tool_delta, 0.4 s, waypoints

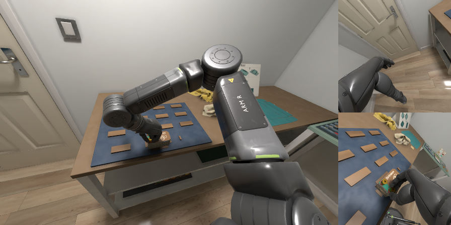R -40 396 315, 0 100 1, 86 -1 51, 10, tips 14 34 124, 23 60 125, 6 58 125, -10 42 56, -22 42 51. L -554 182 -103, 0 100 0, 61 0 -80, 96, tips 15 12 123, 21 -106 124, 4 -106 125, -13 -107 122, -28 -104 102. Base. Head -38 30. Camera 470, 7 61 79, 99 -11 0

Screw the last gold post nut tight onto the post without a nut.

R500500500501500523490t502508498i499496499m501495498r501499501l501499501 L500500500500500500500 B500500500 E504501
